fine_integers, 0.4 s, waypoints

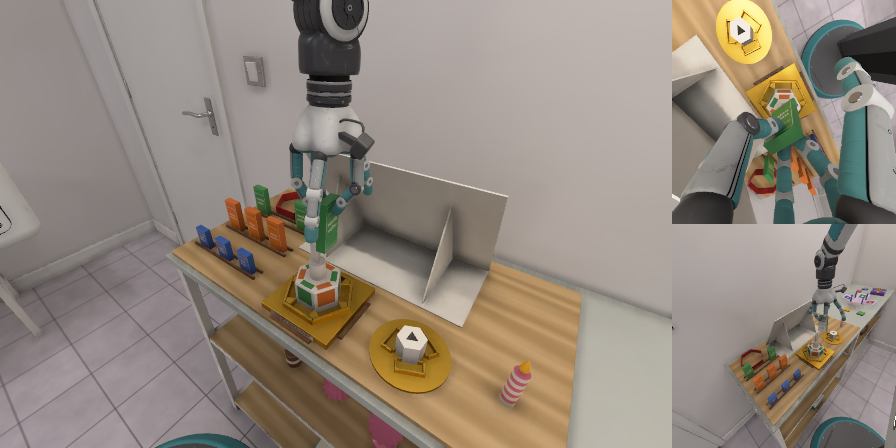R 454 -233 260, -8 1 -100, -2 100 1, 15, tips 0 -17 147, 89 -29 145, 9 12 147, -9 13 146, -89 -29 145. Base. Camera 107 -462 497, 71 44 -55, 52 -86 -2
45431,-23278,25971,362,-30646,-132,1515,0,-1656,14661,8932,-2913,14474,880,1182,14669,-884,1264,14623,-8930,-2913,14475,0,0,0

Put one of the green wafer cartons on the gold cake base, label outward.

49135,-25299,16246,6437,-29930,163,29,0,-664,14202,8907,-2902,14485,761,301,14271,-871,660,14402,-8905,-2903,14486,-2,0,0
